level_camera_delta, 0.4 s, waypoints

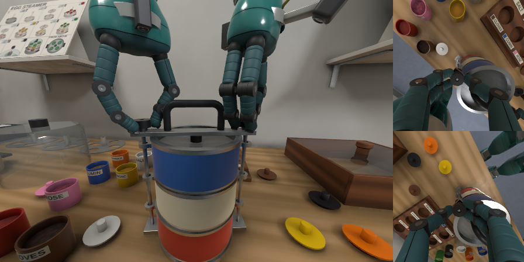R 77 30 197, 0 100 0, -64 0 -77, 17, tips 0 -18 146, 12 16 147, -12 16 147. L -78 30 190, -1 100 0, 81 1 58, 17, tips 0 17 146, 12 -17 147, -12 -17 147. Base. Head 9 14. Camera 229, 0 25 97, 100 0 0

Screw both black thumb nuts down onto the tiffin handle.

R497500500500421500509t500496499i500505500m500504500 L500499500500436500507t500504500i500497500m500497499 E500500
